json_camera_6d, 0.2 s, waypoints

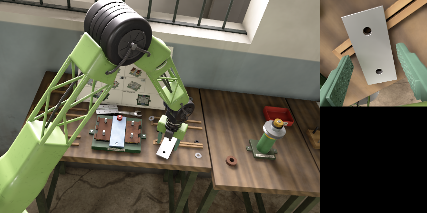R 31 161 1272, -16 69 71, 92 36 -15, 65. Base. Camera 1003, 15 -72 -68
{"arm": {"position": [0.031, 0.161, 1.272], "rotation": [0.360, -0.627, 0.690, 0.920, 0.363, -0.149], "gripper": 0.065}, "base": [0.000, 0.000, 0.000]}

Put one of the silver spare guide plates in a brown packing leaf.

{"arm": {"position": [0.029, 0.168, 1.279], "rotation": [0.360, -0.630, 0.688, 0.920, 0.363, -0.149], "gripper": 0.066}, "base": [0.000, 0.000, -0.001]}
